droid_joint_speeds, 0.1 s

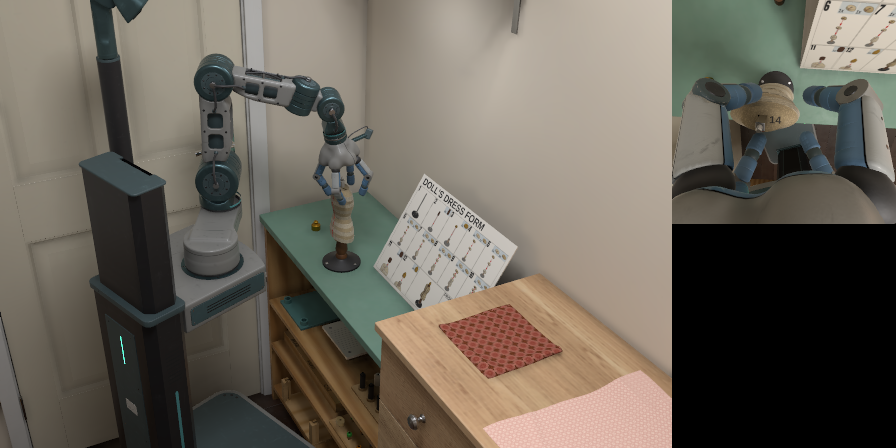R joints -42 87 -6 118 -10 57 115, 445 -97 245, 19 -5 -98, -86 -49 -14, 72, tips 0 -48 158, 43 0 157, 0 43 157, -48 0 157. Torso joints 561. Base. Camera -1000 -1467 1300, 62 60 -50, 70 -71 0

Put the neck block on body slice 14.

[0.03, -0.02, -0.08, -0.10, -0.06, 0.17, 0.05, 0.59, 0.000, 0.049, 0.000, -0.060, 0.000, 0.009, 0.000, -0.050, 0.009, 0.095, 0.000, 0.000, 0.000, 0.000, 0.000, 0.00]
